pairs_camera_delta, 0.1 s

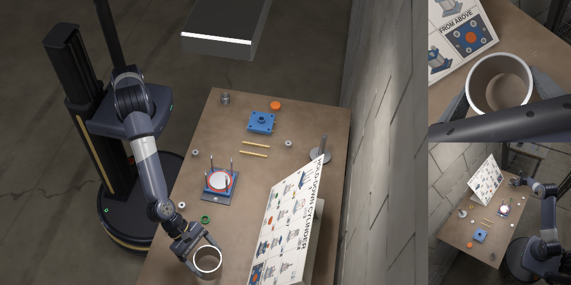R -20 370 1326, 63 74 23, -60 65 -47, 89. Base. Camera 1345, -5 -62 -78

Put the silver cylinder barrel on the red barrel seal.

position x=-2 y=-27 z=-35 rotation rx=-0.2 ry=+0.0 rz=+0.0 grip=-13 | base forward=+0 left=+0 turn_left=+0.0
